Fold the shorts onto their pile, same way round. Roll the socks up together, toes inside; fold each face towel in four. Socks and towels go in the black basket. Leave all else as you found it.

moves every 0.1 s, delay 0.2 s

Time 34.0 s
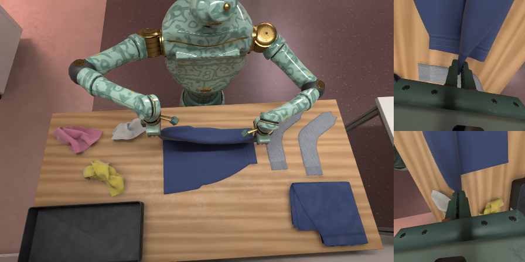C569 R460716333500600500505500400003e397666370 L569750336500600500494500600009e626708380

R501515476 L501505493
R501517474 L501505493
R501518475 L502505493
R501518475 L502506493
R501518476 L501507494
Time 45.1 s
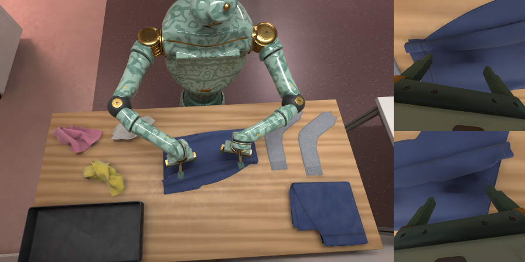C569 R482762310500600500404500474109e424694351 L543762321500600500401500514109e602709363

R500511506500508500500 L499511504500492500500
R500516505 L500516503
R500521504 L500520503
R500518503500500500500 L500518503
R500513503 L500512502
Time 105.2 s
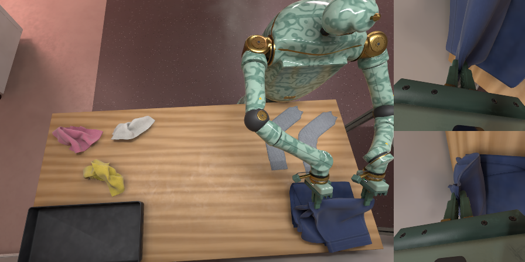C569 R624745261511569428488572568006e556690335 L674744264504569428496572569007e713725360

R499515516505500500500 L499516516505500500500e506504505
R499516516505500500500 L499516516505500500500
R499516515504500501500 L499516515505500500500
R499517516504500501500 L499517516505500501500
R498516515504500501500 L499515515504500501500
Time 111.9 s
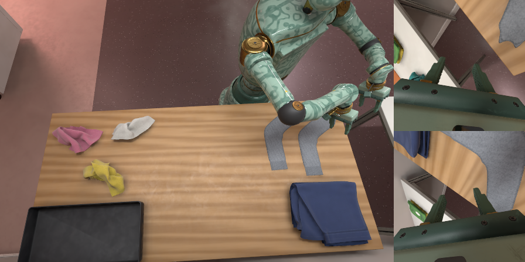C569 R667743345532587461444550566058e585680337 L709743374528587459451550571059e722726456

R492502497501497502500 L491502502501500501500
R484506492502493504500 L481506503503500502497
R475509487502490505500 L471508504505499503500
R469511484503488506496 L464510505506499504500
R467511483503487507500 L462511506506500505500
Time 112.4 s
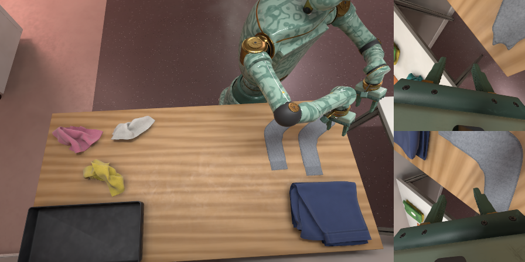C569 R664744344531588464439548564058e581680336 L705744375527588460451548572056e722726454

R467511484503487508500 L462511506507500505497
R467511484503487508500 L461511507507499505500
R467512483503487508496 L461511507507499505500
R467512483504487507500e472498500 L462511506507500505500e488500481
R466511483504486508500 L462511506506500505495
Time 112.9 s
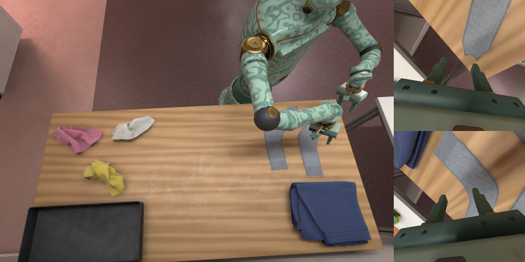C569 R645751334526594477419534547050e563682333 L683751378520594472446534577053e719724445

R467510483503486508500 L462511506506499505500
R467511484503487508495 L461511506506499505500
R466512483503487508500 L461511506507500505500
R466511483503487507500 L462511507507500505496e481504483
R466511483503487507500 L462510507506499505500e479507484
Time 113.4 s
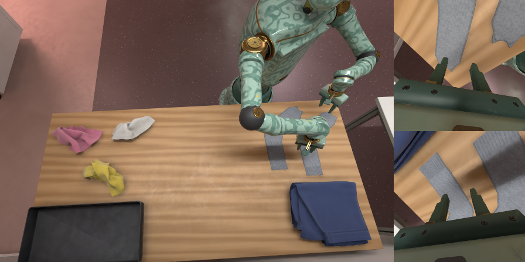C569 R627757325517598489406519527045e550682333 L663757381512598484443520579048e712723434

R466511483503487508496 L461511507506499505500
R466511483503486508500 L461511506506500505500
R468510483503487507500 L463510506506500505497
R473508486502490506500 L470508505505500504500
R482505491502493505500 L480505504503500503500
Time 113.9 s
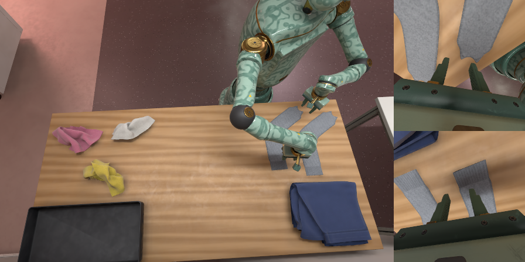C569 R609763315506600497400506503041e541683335 L642763384503600496441505581041e701726426

R492502496501496503500 L490502503
R498500500
L500500500
hold
R500500500
R500503500 L500502500
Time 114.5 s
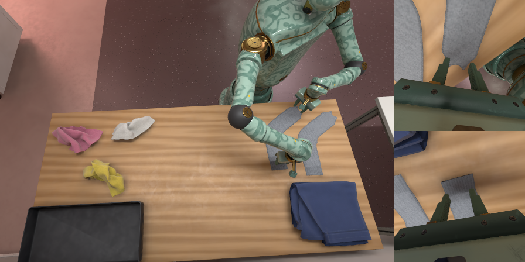C569 R603765312500600500400500494041e540683335 L635765385500600500441500581041e695728423

R501506500 L499506500e496508503
R501509499 L499509500e495511505
R501511499 L499511500e495511506
R501512500 L499512500e495511506
R500513500 L499513500e495511506
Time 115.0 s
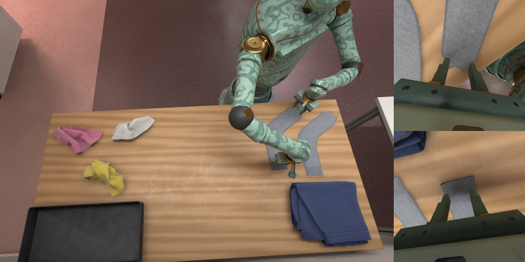C569 R603769311500600500400500494041e540684335 L635768385500600500441500581041e694730424

R500513500 L500513500e495511506
R500512501 L500512500e496509506
R500509501 L500509501e496507505
R500506500 L500506501e497505504
R500503500500500500497 Le498503502
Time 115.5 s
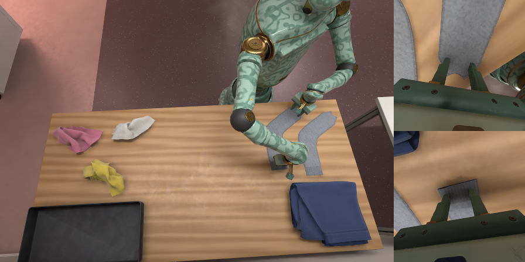C569 R603776311500600500400500494041e542688334 L634775385500600500441500581041e692736427

hold
hold
hold
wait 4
R500501500500500500490 L500503500501500500490
R500501500500500500490 L500503500501500500490
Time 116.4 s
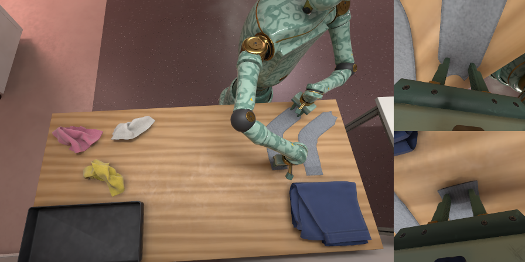C569 R603776311500600500400500494039e543688334 L634776385500600499441501581041e691737428

R500501500500500500503
L500503501
R500501500500500500490 L500503501500500500490
R500501500500500500490 L500503501500500500490
L500503501500500500503
